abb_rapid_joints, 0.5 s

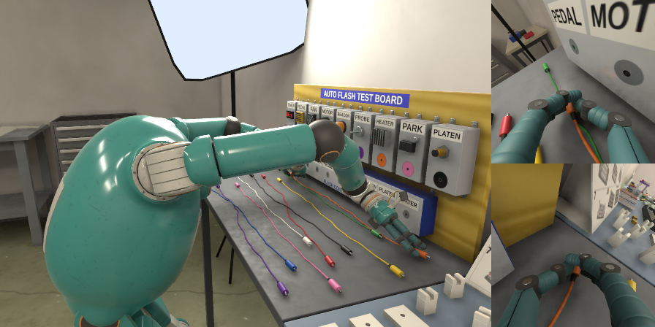R joints 119 38 -123 72 -111 86 17, 658 -317 25, 31 -79 -53, -76 -54 36, 0, tips 0 -6 142, 12 -3 142, -12 16 147. L joints 99 54 -91 75 -138 96 4, 657 407 24, 29 80 -53, 78 -52 -35, 0, tips 0 7 142, 12 4 143, -12 -16 147. Torso joints 422. Base. Camera 2 -937 462, 29 92 -25, 95 -31 -2
T_ROB_R: MoveAbsJ [118.9,38.5,-123.0,71.7,-110.6,86.2,17.1], vmax, fine, tool0;
T_ROB_R: g_MoveTo 0.0;
T_ROB_R: Set_thumb [0.0,-6.4,141.8];
T_ROB_R: Set_index [11.5,-2.6,141.8];
T_ROB_R: Set_middle [-11.5,16.4,147.3];
T_ROB_L: MoveAbsJ [99.1,53.7,-90.8,74.6,-137.6,96.0,4.3], vmax, fine, tool0;
T_ROB_L: g_MoveTo 0.0;
T_ROB_L: Set_thumb [0.0,6.9,141.9];
T_ROB_L: Set_index [11.5,4.2,142.6];
T_ROB_L: Set_middle [-11.5,-16.0,147.1];
Set_torso [421.7];
Set_base [0.0,0.0,0.0];

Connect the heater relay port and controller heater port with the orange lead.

T_ROB_R: MoveAbsJ [116.2,33.8,-121.1,62.7,-104.9,92.5,18.5], vmax, fine, tool0;
T_ROB_R: Set_thumb [0.0,-0.7,140.0];
T_ROB_R: Set_index [11.5,-3.4,142.0];
T_ROB_R: Set_middle [-11.5,-1.2,140.4];
T_ROB_L: MoveAbsJ [98.7,49.2,-89.6,68.0,-134.7,101.4,7.5], vmax, fine, tool0;
T_ROB_L: Set_thumb [0.0,-1.2,138.9];
T_ROB_L: Set_index [11.5,7.9,140.9];
T_ROB_L: Set_middle [-11.5,-1.3,141.4];
Set_base [-0.1,0.1,0.0];
